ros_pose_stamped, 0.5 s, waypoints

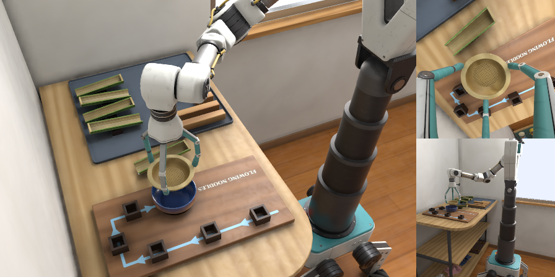R 585 -53 891, -1 1 -100, -50 87 1, 119, tips 0 -66 200, 57 33 200, -56 33 199. Base. Camera 774 626 1726, -28 -64 -71, -92 40 0
pose: {position: {x: 0.5852, y: -0.0529, z: 0.8909}, orientation: {x: 0.257, y: -0.966, z: -0.005, w: 0.001}}
gripper: {position: 0.1186}
thumb: {thumb_x: 0.0000, thumb_y: -0.0659, thumb_z: 0.1997}
index: {index_x: 0.0573, index_y: 0.0332, index_z: 0.1997}
middle: {middle_x: -0.0560, middle_y: 0.0329, middle_z: 0.1995}
base: {forward: 0.0000, left: 0.0000, turn_left: 0.000}

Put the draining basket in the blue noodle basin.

pose: {position: {x: 0.5894, y: -0.0256, z: 0.8821}, orientation: {x: 0.257, y: -0.966, z: -0.006, w: -0.001}}
gripper: {position: 0.1039}
thumb: {thumb_x: 0.0000, thumb_y: -0.0615, thumb_z: 0.1993}
index: {index_x: 0.0509, index_y: 0.0292, index_z: 0.1995}
middle: {middle_x: -0.0503, middle_y: 0.0289, middle_z: 0.2002}
base: {forward: 0.0000, left: -0.0008, turn_left: 0.000}
